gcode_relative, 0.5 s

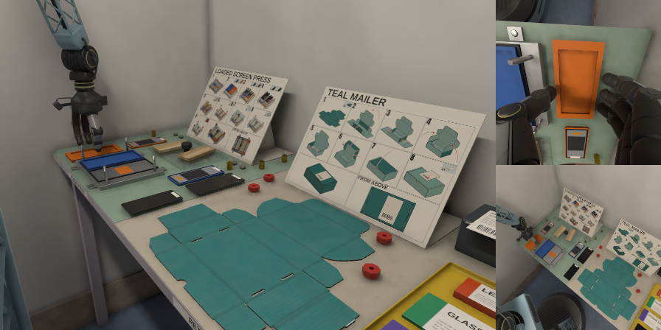R 701 -216 45, 0 0 -100, 93 36 0, 75, tips 0 -50 176, 30 48 178, 0 48 178, -30 47 178. Base. Camera -603 -370 435, 89 -28 -37, -29 -96 1

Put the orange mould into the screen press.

G91 G1 X0.0 Y0.8 Z-16.0 A0.0 B0.0 C0.0 S74.7
